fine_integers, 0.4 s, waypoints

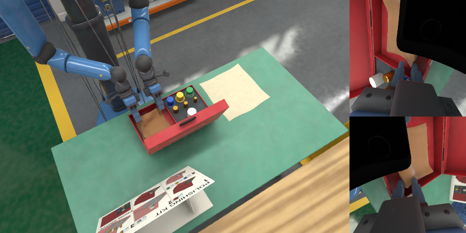R 406 1 862, 56 -1 -83, 83 -1 56, 22. L 406 126 862, 56 0 -83, -83 1 -56, 19. Base. Camera 977 -79 1843, -43 21 -88, 49 87 -4
40612,92,86157,18875,18711,5726,2187,40555,12603,86209,-18722,18883,-5774,1911,0,0,0

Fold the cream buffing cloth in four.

38872,-788,93109,19779,19616,4481,2186,38822,13588,93148,-19653,19827,-4482,2170,0,4,3
